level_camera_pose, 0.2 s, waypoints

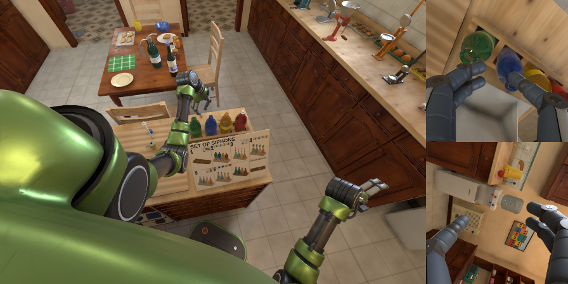R 605 634 165, 94 24 25, 12 -90 41, 80, tips 0 -49 146, 12 48 147, -12 48 147. L -64 686 640, -4 100 -2, 78 4 62, 30, tips 0 24 146, 12 -23 146, -12 -23 147. Base. Camera 934, 0 85 53, 100 0 0
R651659291594524525512410541080t500500500i500500500m500500500 L484671410496600498578504562030t500500500i500500500m500500500 B500500500

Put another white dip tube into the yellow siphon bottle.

Rt500501500i500501500m500501500 L465672408496600497578505562031
